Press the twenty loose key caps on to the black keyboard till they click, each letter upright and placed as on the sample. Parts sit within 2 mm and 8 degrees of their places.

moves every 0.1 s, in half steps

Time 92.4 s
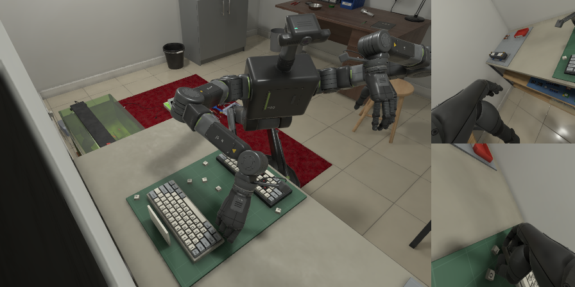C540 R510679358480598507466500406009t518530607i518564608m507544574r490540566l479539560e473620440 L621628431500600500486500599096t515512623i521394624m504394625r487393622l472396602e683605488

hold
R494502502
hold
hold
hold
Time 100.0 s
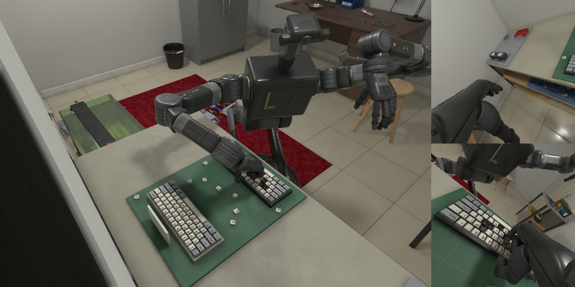C540 R522678409500600500579500562012t518528607i517566608m507544574r490540566l478539560e453632452 L621627432500600500486500599096t515512623i521394624m504394625r487393622l472396602e683605488

R373506471e490506507
R396510479500496500500i500499500e497508502
R428510487e505506494
R461508495e513500485
R483504498500500503500
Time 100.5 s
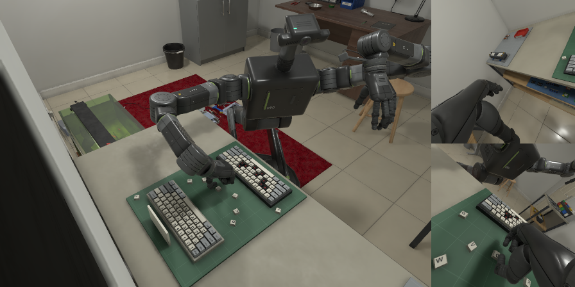C540 R501679404501600500577499563009t518530607i518564608m507544574r490540566l478539560e449634457 L621627431500600500486500599096t515512623i521394624m504394625r487393622l472396602e683606488

hold
hold
hold
R500518500
R503534500
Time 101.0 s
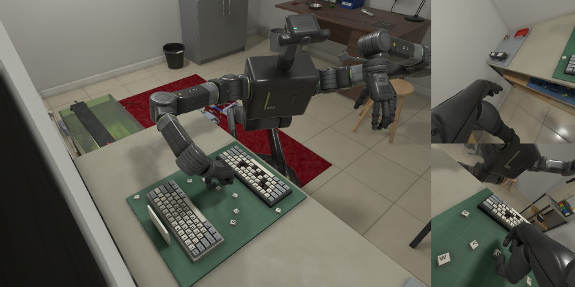C540 R500680404500600500577500563009t518530607i518564608m507544574r490540566l478539560e449633456 L621627431500600500486500599096t515512623i521394624m504394625r487393622l472396602e683605488

R503538500
R501530502t500502500i501497500
R498518501t500504500i501495500
R497510502i501495500
Rt500503500i500495500
